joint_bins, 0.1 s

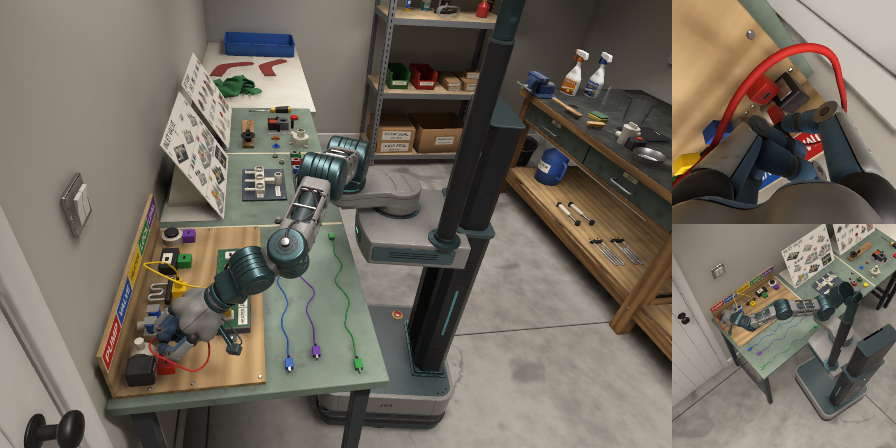R joints -14 -61 65 50 48 32 25, 588 546 93, 69 13 -72, 70 15 70, 0, tips 0 21 129, 9 0 151, 0 -19 96, -10 0 152. Torso joints 586. Base. Camera 292 1101 834, -4 -80 -59, -100 -1 8

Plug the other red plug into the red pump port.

128 128 128 128 128 128 128 0 128 128 128 128 128 128 128 128 128 128 128 128 128 128 128 128
